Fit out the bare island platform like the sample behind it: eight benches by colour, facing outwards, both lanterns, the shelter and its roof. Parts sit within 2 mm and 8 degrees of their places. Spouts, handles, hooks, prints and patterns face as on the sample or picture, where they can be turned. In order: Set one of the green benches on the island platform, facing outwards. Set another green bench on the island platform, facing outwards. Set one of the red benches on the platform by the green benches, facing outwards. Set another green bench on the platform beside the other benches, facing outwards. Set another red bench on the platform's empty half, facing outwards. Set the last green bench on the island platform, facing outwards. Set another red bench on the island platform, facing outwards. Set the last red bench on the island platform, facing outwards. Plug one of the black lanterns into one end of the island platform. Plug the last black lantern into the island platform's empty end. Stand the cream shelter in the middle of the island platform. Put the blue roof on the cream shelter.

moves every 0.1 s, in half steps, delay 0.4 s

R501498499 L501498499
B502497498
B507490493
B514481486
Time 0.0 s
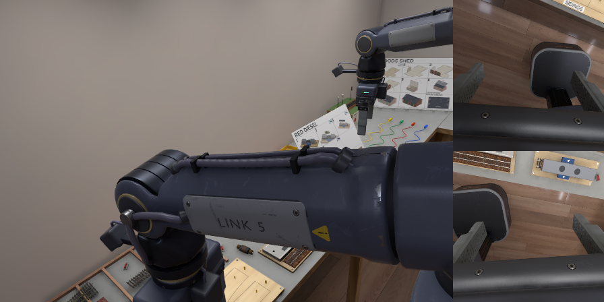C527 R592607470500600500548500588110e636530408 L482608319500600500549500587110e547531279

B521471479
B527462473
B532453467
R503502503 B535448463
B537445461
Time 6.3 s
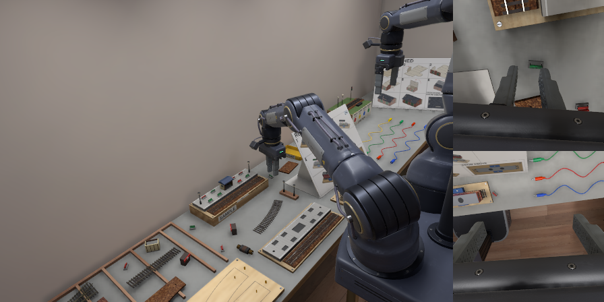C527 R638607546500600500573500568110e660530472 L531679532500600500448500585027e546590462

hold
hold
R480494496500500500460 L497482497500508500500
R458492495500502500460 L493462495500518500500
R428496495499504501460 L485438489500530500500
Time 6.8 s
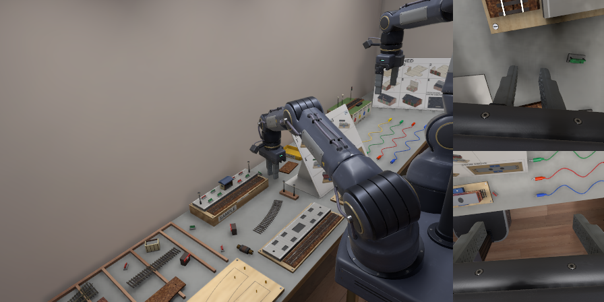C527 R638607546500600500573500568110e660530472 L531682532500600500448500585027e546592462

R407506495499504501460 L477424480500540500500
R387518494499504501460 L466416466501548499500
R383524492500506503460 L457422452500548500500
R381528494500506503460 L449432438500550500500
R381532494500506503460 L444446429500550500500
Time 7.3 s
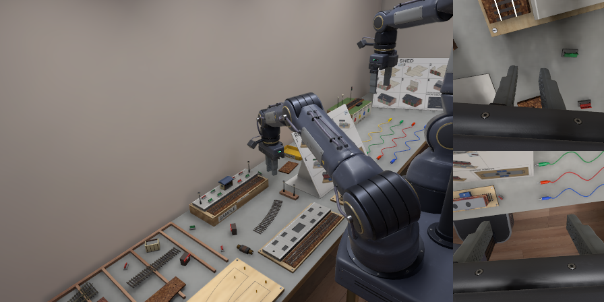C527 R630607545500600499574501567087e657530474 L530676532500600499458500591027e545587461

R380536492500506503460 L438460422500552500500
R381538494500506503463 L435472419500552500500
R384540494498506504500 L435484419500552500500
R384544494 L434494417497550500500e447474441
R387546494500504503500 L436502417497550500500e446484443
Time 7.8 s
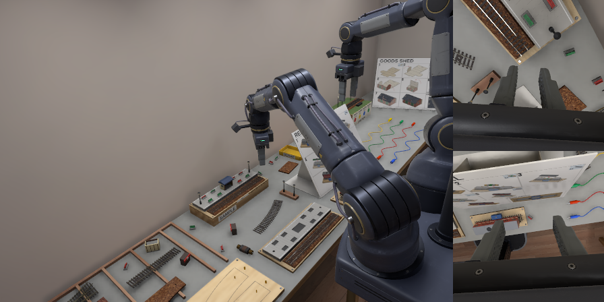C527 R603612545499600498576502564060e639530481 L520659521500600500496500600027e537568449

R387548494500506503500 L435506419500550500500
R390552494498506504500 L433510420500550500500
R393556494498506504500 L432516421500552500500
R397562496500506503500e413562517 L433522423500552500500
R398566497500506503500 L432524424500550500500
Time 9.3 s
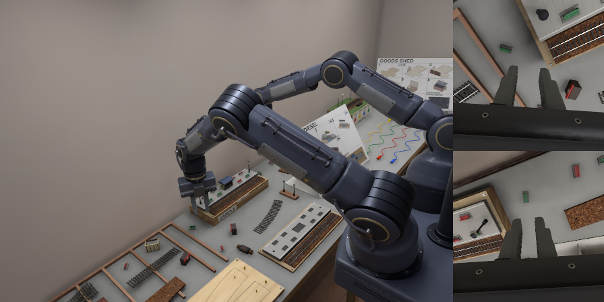C527 R521663541493600494585509552016e580573497 L464669465501600500598499520027e501566410

L503498500500500500500
hold
hold
hold
R501498499
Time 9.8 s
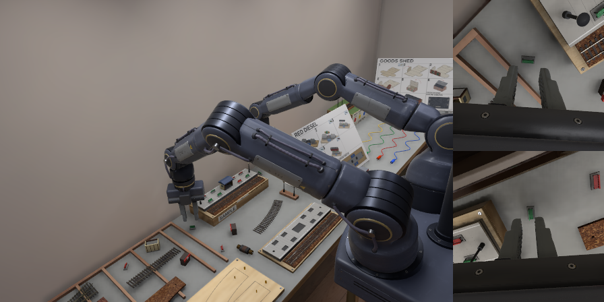C527 R519674542492600495586510550016e577581498 L456674464500600500600500504027e497573411

L503498500
R503496497 L504498502
hold
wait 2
L500514500
L500530500
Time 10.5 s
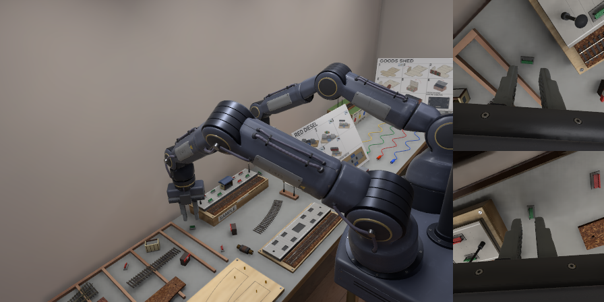C527 R519674541491599495586510550016e577580498 L457674465500600500600500504027e497573411

L500538500
L501532499500502500500
L501522499
L503514500
L503506500
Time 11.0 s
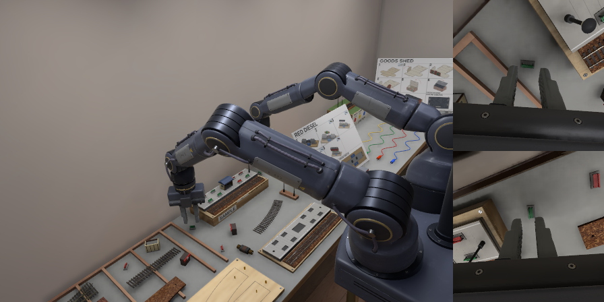C527 R519674541491599495586510550016e577580498 L456678465500600500600500504027e496575412

hold
hold
hold
L501498499500500500487
hold
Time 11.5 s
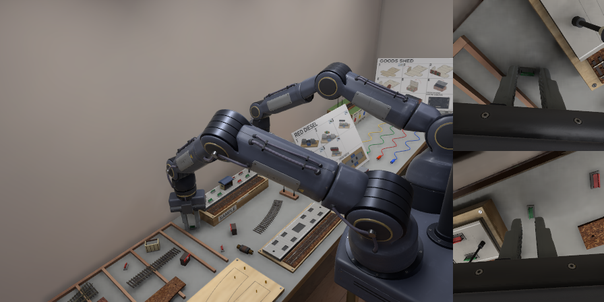C527 R519674541491599495586510550016e577580498 L456683465500600500600500503027e495579413

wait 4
L503488500
L504470499
L516450494501496501500
L533438483500492500500
L554436473500486500500
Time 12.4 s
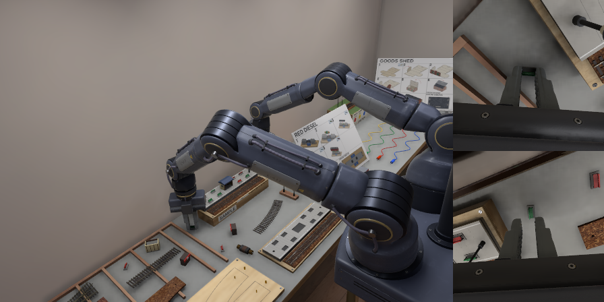C527 R519674541491599495586510550016e577580498 L456683465500600500600500503017e495579413

L574442466500480500500
L586454461500476500500
L592462455500474500500
L596470454499472499500
L596478454499472499500
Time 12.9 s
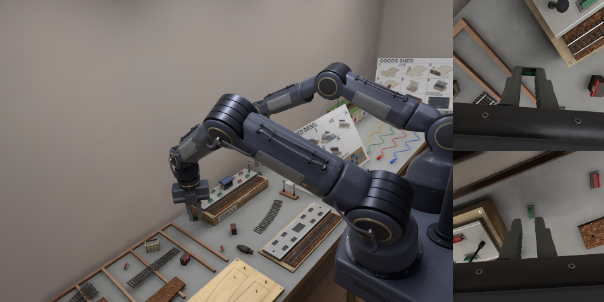C527 R519674541491599495586510550016e577580498 L462671462500600500600500509017e500567409

L594486455499472499500
L597488453500470500500e543458473
L596494454500472500500
L597498453500472500500
L597504453499472499500
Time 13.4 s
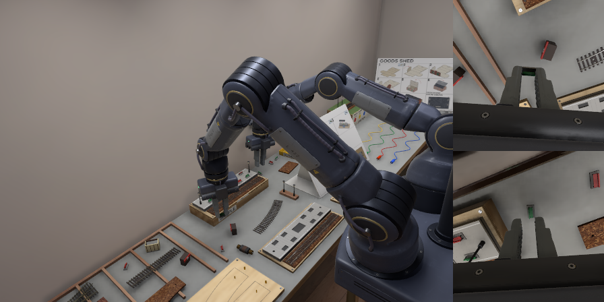C527 R519674541491599495586510550016e577580498 L483662452500600500596500529017e512549401

L596510454499470499500
L587520456500472500500
L579528462500476500500
L558532472500480500500
L536532484499484499500
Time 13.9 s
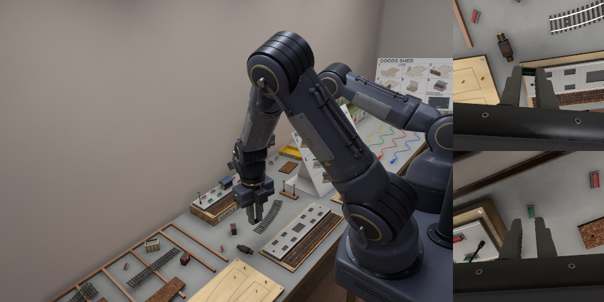C527 R519674541491599495586510550016e577580498 L510661439500600500584500555017e524539395

L517524492
L507512496500496500500
L501502499
hold
hold
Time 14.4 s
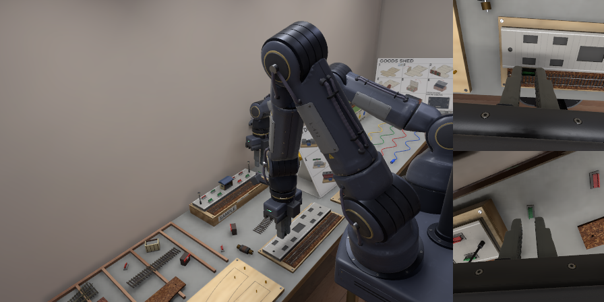C527 R519674541491599495586510550016e577580498 L527667431499600500572500570017e529537401

hold
hold
L501500499
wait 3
R501512499 L501512499
R501526499 L500526500
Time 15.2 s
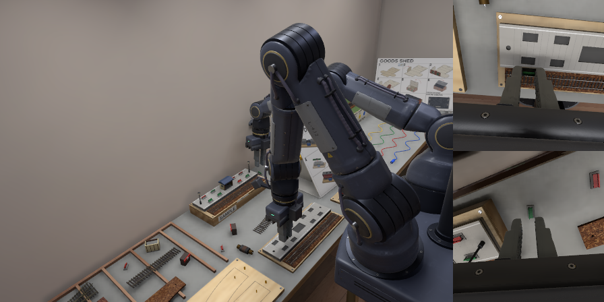C527 R519674541491599495586510550016e577580498 L528670430500600500570500572017e529537404

R503534500 L501532501500502500500
R503528500 L503528500
R501522499 L501522499
R500518497 L501518499
R501510499 L500514500
R501504499 L503510500
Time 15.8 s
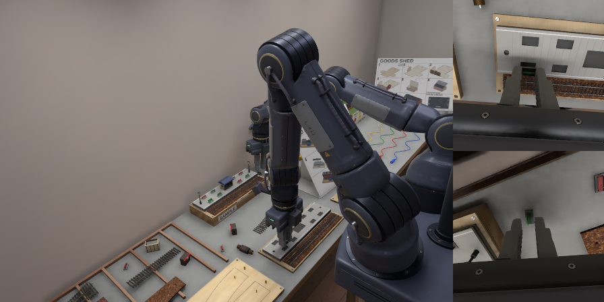C527 R519679542492599495586510550016e576583499 L528675431500600500570500571017e528540410

R503502500 L503508500
hold
hold
hold
R501498499 L503502500501500499508
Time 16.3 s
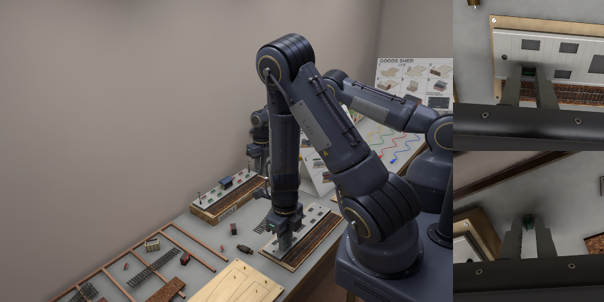C527 R519682541491599495586510550016e576585499 L527679430500600500570500571017e528543416

R501498499500500500490
L503502500500500500500
hold
hold
hold
hold
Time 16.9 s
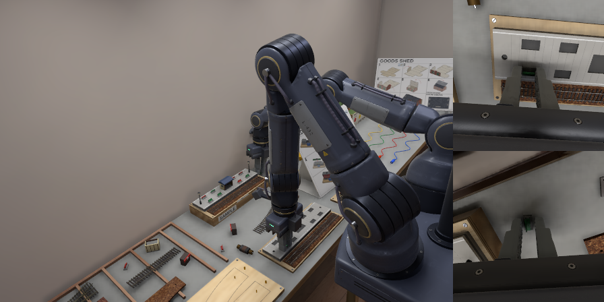C527 R519683541491599495586510550016e576586500 L527679430500600500570500571017e527543415

R501496499500498500500 L501494499
R502478496500490500500 L499476499
R503456489500482500500 L493456498
R507430478501468501500 L466442498501496501500
R509414462500458500500 L432438496501490501503
R511408444500452500500 L401450498501484501500
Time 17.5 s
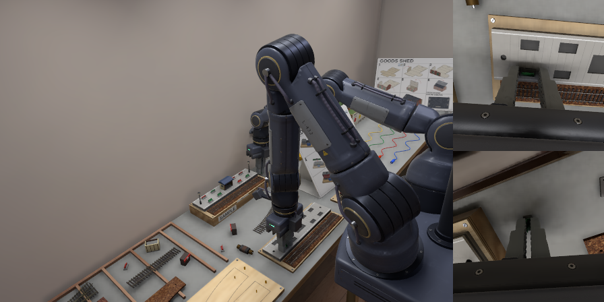C527 R519683541491599495586510550005e576586500 L528679431500600500570500571025e528543416

R511408426500446500500e521420457 L380464498501478501500
R513422407500444500500 L371478497503474503500
R513440394500446497500 L370486496504474504500
R513462389500446497500 L373492496503474506500
R513478383499446499500 L370496496503472506500
